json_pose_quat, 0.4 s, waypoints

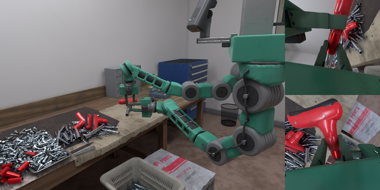R 634 -79 158, 7 -19 -98, -94 -34 0, 33. L 622 -22 167, 99 14 -4, -3 -1 -100, 26. Base. Camera 116 963 531, 37 -89 -26, -93 -38 -3
{"right": {"position": [0.634, -0.079, 0.158], "rotation": [0.059, 0.815, -0.571, 0.084], "gripper": 0.033}, "left": {"position": [0.622, -0.022, 0.167], "rotation": [0.522, -0.545, 0.470, -0.457], "gripper": 0.026}, "base": [0.000, 0.000, 0.000]}

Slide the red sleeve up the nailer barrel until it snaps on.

{"right": {"position": [0.636, -0.081, 0.159], "rotation": [0.061, 0.817, -0.567, 0.086], "gripper": 0.000}, "left": {"position": [0.621, -0.020, 0.166], "rotation": [0.521, -0.545, 0.472, -0.458], "gripper": 0.000}, "base": [0.000, 0.000, -0.001]}
